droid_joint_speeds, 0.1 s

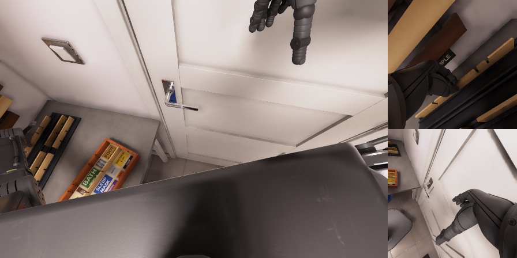R joints 7 136 40 135 135 -69 55, 289 -160 570, -25 -3 -97, 96 9 -25, 81, tips 13 -10 103, 18 89 104, 3 90 105, -11 90 102, -24 88 86. L joints 22 33 10 42 -7 -43 53, 476 633 44, 3 7 -100, -40 -91 -7, 0, tips 13 -34 104, 20 -45 106, 5 -46 105, -8 -34 54, -18 -33 49. Torso joints 882. Base. Head -12 66. Camera 111 -11 728, 40 -8 -91, -20 -98 0

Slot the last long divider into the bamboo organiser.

[0.01, 0.00, 0.00, 0.00, 0.00, 0.00, 0.00, 0.00, 0.000, 0.000, 0.000, 0.000, 0.000, 0.000, 0.000, 0.000, 0.000, 0.000, 0.000, 0.000, 0.000, 0.000, 0.000, -0.22, 0.02, 0.08, 0.53, 0.12, -0.34, -0.07, 1.00, -0.010, 0.014, 0.002, 0.000, 0.000, 0.000, 0.000, 0.000, 0.000, 0.000, 0.000, 0.000, 0.006, 0.000, -0.010, 0.000, 0.000, 0.000, 0.00, 0.00, 0.00]
